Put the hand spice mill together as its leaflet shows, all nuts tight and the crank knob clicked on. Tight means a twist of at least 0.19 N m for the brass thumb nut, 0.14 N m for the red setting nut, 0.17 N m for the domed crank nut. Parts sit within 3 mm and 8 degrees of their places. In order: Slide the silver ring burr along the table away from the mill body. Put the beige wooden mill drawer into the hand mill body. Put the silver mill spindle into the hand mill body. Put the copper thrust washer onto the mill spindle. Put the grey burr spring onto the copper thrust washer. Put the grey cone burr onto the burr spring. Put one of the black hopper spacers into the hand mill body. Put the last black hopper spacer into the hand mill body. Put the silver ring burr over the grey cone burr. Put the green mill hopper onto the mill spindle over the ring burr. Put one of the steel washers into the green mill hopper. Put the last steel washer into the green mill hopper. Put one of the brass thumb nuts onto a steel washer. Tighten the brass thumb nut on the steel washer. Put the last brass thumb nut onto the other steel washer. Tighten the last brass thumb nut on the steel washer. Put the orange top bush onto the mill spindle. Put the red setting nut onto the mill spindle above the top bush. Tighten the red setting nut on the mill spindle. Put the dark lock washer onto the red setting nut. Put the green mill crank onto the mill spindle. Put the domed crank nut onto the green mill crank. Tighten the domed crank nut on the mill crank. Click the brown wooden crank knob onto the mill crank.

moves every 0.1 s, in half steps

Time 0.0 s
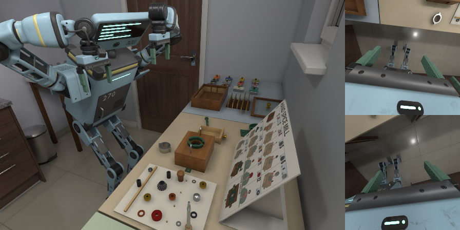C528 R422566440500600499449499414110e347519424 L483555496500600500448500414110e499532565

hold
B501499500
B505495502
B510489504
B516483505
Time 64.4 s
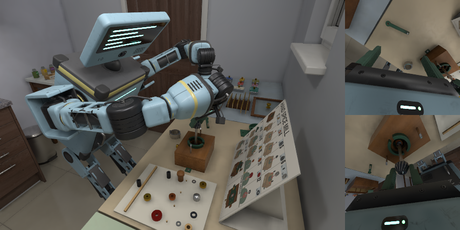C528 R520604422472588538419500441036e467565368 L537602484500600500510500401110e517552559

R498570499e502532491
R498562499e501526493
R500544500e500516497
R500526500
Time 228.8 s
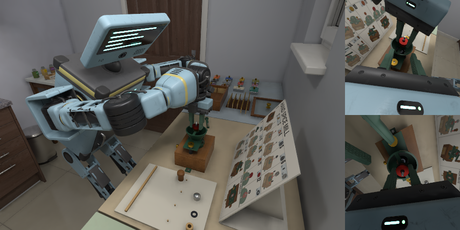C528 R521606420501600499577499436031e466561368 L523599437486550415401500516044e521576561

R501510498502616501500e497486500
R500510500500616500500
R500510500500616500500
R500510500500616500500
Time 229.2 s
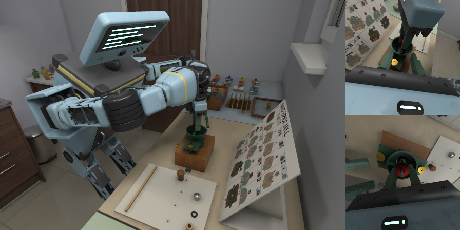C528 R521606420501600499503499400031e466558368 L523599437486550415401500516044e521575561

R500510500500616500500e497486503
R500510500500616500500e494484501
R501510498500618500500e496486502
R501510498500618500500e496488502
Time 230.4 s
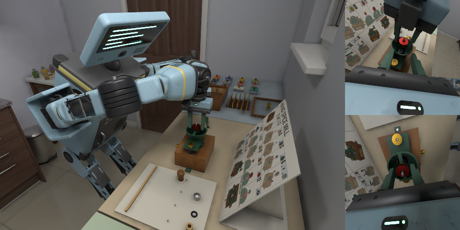C528 R521606420501600499408501539041e464550370 L523599437486550415401500516044e521575561

hold
hold
hold
R500500500500454500500
R500500500500406500500
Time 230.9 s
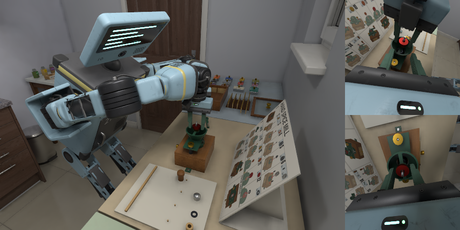C528 R521606420501600500404501527041e464550370 L523599437486550415401500516044e521575561

R500500500500386500500e504516495
R500500500500386500500
R500500500500386500500
R500500500499386502500e504516498
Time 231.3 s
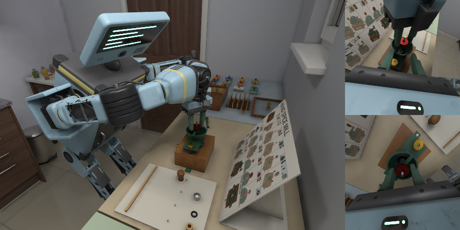C528 R521606420501600500416501446041e465555369 L523599437486550415401500516044e521575561

R501500498500386500500
R500500500500386500500e504514498
R500500500500386500500
R499500502500384500500e504510501
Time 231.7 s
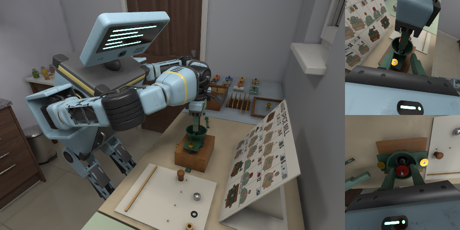C528 R521606420501600500484500401041e465558368 L523599437486550415401500516044e521575561

R500502500500384500500
R500500500498386499500
R500500500500386500500e504512501
R500500500499386502500
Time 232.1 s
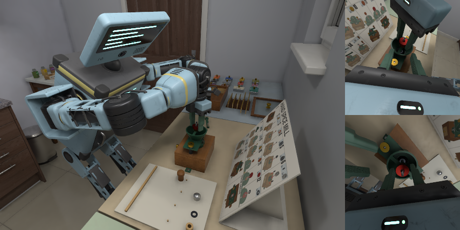C528 R521606420501600500564500423041e466561368 L523599437486550415401500516044e521575561

R500500500500386500500
R502500501500386500500e502506501
R500500500498386499500
R500500500498386499500
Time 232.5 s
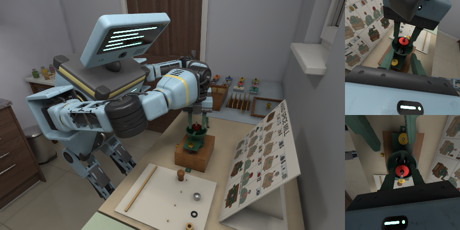C528 R521606420501600500600499496041e467563368 L523599437486551415401500516044e521576561

R500500500500384500500e501508498
R500502500500386500500
R500500500500386500500
R500502500499384502500e503508503
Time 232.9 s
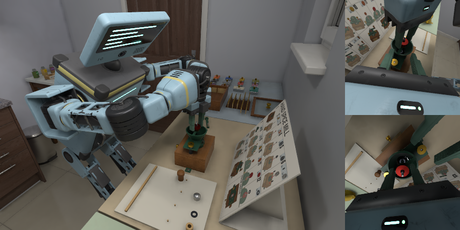C528 R521606420501600500569500572041e467565368 L523599437486550415401500516044e521575561

R500498500500384500500
R500500500500386500500
R500502500500386500500e500508497
R500500500500394500482
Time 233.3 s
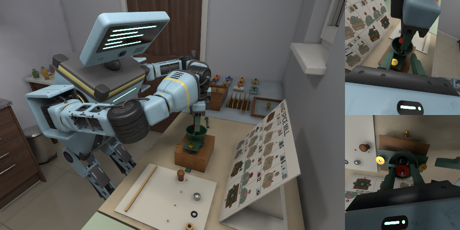C528 R521606420500600500492500600041e467567368 L523599437486550415401500516044e521575561

R500500500500430500500
hold
R500500500500496500500
R500500500
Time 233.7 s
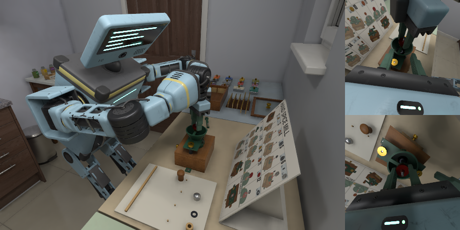C528 R521606420500600500462500592031e468567368 L523599437486550415401500516044e521576561

R500504500
R500510500500508500500
R500510500500548500500
R500510500500590500500e500498500
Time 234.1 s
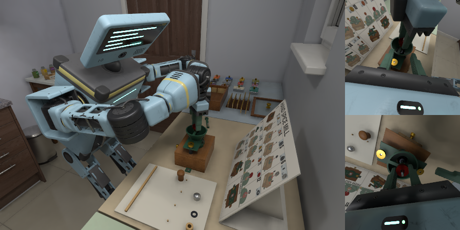C528 R521606420501600500484500599031e468567368 L523599437486550415401500516044e521576561

R500510500500612500500e497492497
R500510500500616500500e497492497
R500510500502616501500e500496500
R501510498502616501500e500496500
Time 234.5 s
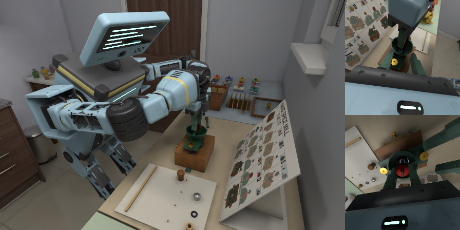C528 R521606420501600499562500578031e467565368 L523599437486550415401500516044e521575561

R501510498502616501500e500496497
R500510500500618500500e498498499
R500510500500618500500e497496497
R500510500500616500500e498496499
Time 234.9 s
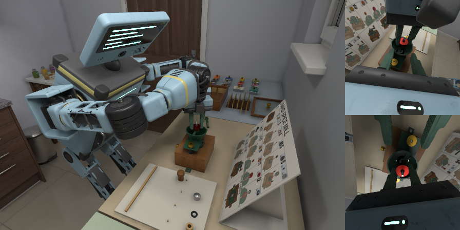C528 R521606420501600499600499505031e467563368 L523599437486550415401500516044e521575561

R500510500502616501500e497496497
R500510500502616501500e498496499
R501510498500618500500e497496497
R501510498500616500500e497494497
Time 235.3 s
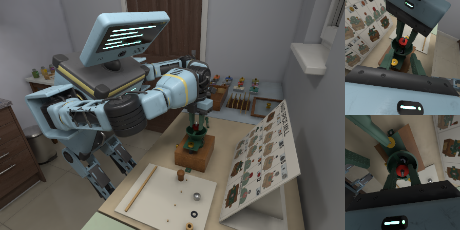C528 R521606420501600500570499428031e466562368 L523599437486550415401500516044e521575561

R500510500500618500500e499490502
R500510500500616500500e497490500
R501510498500616500500e499492502
R501510498502618501500e497490500
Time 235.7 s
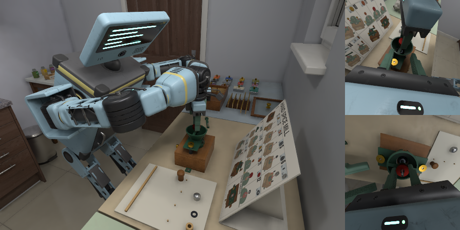C528 R521606420501600499493499400031e466559368 L523599437486550415401500516044e521575561

R501510498502616501500
R500510500500616500500
R500510500500618500500e497492500
R500510500500618500500e496486502
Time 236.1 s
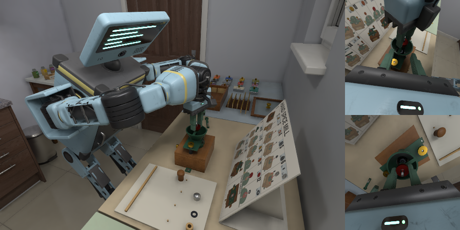C528 R521606420501600500420500439031e465556369 L523599437486550415401500516044e521575561

R500510500500618500500e496486502
R500510500500616500500e496486502
R501510498500616500500e496488502
R501510498500608500500e494488501
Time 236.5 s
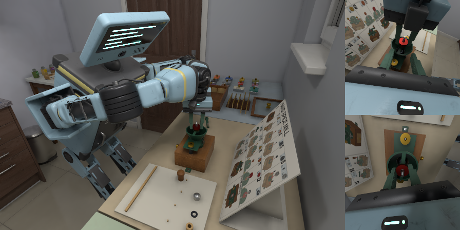C528 R521606420501600500402501518031e464553369 L523599437486550415401500516044e521575561

R501506498500570500500e496488502
R500502500500528500510
hold
R500500500
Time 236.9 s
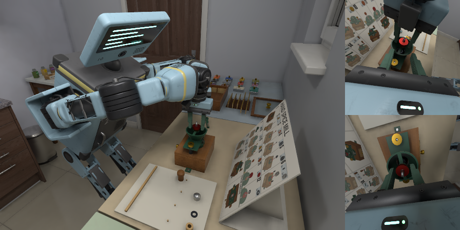C528 R521607420500600500408500539041e464551370 L523599437486550415401500516044e521575561

hold
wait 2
R501500498500454500500
R500500500500406500500
R500500500500386500500e502516494
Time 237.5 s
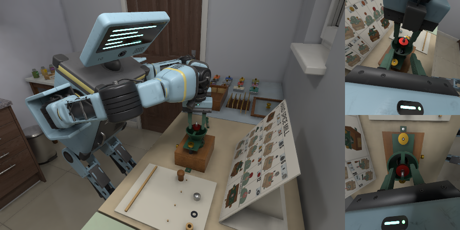C528 R521606420501600500400501506041e464553369 L523599437486550415401500516044e521575561

R500500500500386500500
R500500500500384500500
R500502500499386502500e504516498
R500500500499384502500
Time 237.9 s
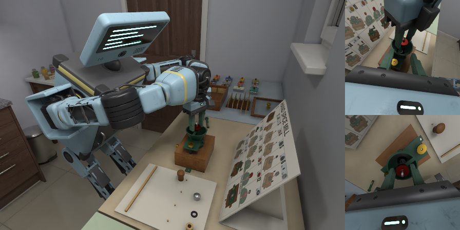C528 R521607420501600500429500429041e465556368 L523599437486550415401500516044e521575561

R500500500500386500500
R500502500500386500500e501514496
R500500500500386500500
R499500502499386502500
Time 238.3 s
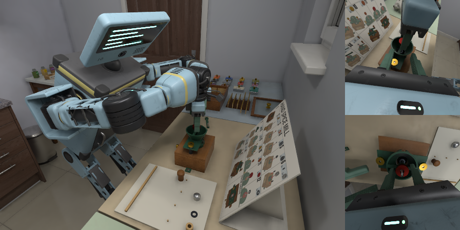C528 R521606420501600500505500400041e466560368 L523599437486550415401500516044e521575561

R499500502500384500500e506512502
R500500500500384500500
R501500498500386500500e501508498
R500500500500386500500
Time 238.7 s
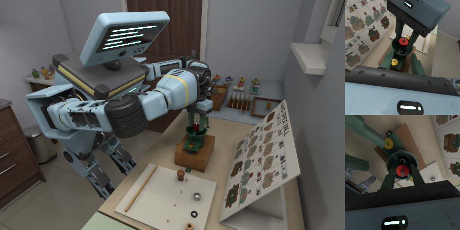C528 R521607420500600500578500438041e466562368 L523599437486550415401500516044e521575561

R502500501500384500500
R500504500499384502500e504510501
R500498500498386499500
R500498500500386500500
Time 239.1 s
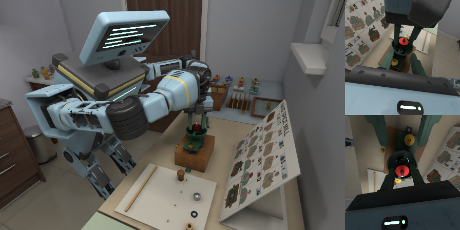C528 R521607420500600500598500517041e467564368 L523599437486550415401500516044e521575561

R500500500500386500500e501504498 L500498500
R500502500500386500500
R500500500500386500500
R500498500500384500500e503504503
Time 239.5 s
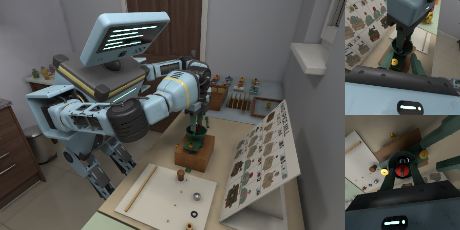C528 R521606420500600500552500586041e467566368 L523599437486550415401500516044e521575561

R500502500500386500500
R500500500500386500500
R500500500500394500482
R500500500500432500500e500500500
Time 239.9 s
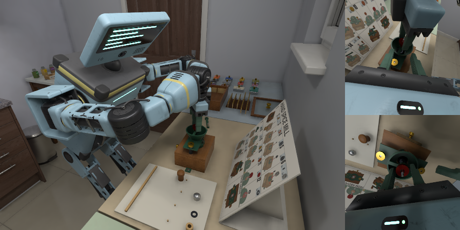C528 R521606420500600500473501596034e468568368 L523599437486550415401500516044e521575561

R500500500500474500500
R500500500
R500502500
R500504500
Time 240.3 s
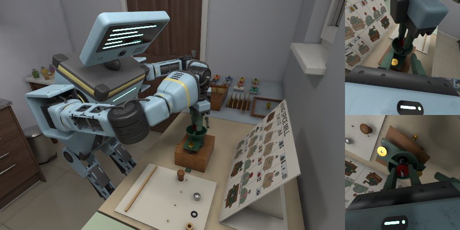C528 R521607420500600500462501592031e468567368 L523599437486550415401500516044e521575561

R500508500500508500500
R500510500500548500500
R500510500500590500500
R500510500500612500500e500496500
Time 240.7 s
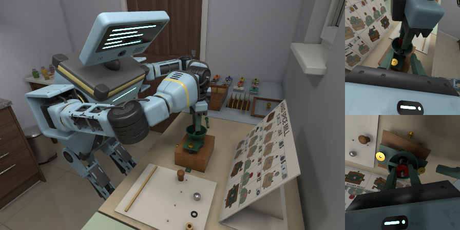C528 R521607420501600499494501600031e468568368 L523599437486550415401500516044e521575561

R500510500502616501500e498492499
R500510500502616501500e498494499
R500510500500616500500e500496500
R500510500500616500500e500496500
